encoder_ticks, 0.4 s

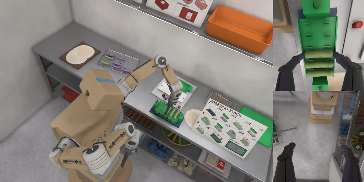R joints 136 -2 -103 107 -61 39 113, 283 -33 241, 0 0 -100, 0 100 0, 126, tips 0 -74 146, 0 74 147. L joints -37 122 7 105 -50 16 33, 317 510 74, 0 0 -100, 1 100 0, 79, tips 0 49 146, 0 -46 147. Torso joints 533. Base. Camera 466 -453 1414, -27 57 -78, 85 52 9
3596,2030,877,3261,1349,2492,3335,126,0,-74,146,0,74,147,1628,3440,2126,3242,1480,2227,2426,79,0,49,146,0,-46,147,533,0,0,2048

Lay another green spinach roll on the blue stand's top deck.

3596,2031,878,3262,1349,2492,3336,126,0,-74,146,0,74,147,1666,3446,2119,3249,1458,2247,2425,104,0,60,146,0,-60,147,533,0,0,2048
